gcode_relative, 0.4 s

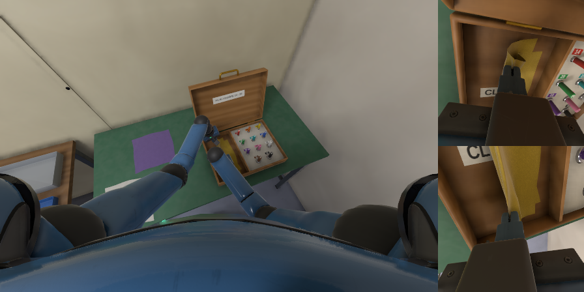R 430 -49 71, 12 -29 -95, 35 -88 31, 2. L 606 20 71, 11 -29 -95, 35 -88 31, 2. Base. Head 0 60. Camera 97 0 903, 50 0 -87, 0 -100 0

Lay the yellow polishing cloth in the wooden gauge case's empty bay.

T1 G91 G1 X-6.8 Y17.9 Z-19.4 A4.2 B1.5 C0.1 S0.0
T2 G91 G1 X-7.1 Y17.7 Z-19.7 A4.8 B1.5 C0.1 S0.0
